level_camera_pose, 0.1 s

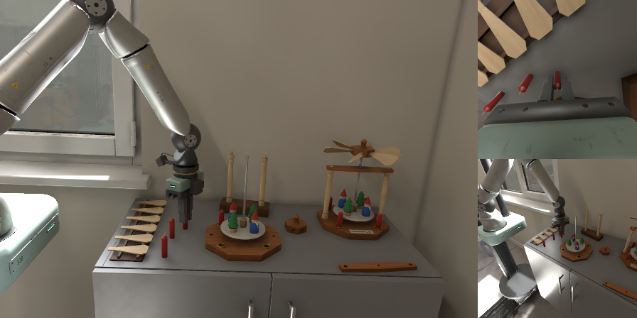R -123 455 949, 0 100 0, 46 0 89, 13. Camera 492, 1 29 96, 100 -5 0
R469614487500600500546500589013

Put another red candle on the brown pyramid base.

R469613487500600500546500589000
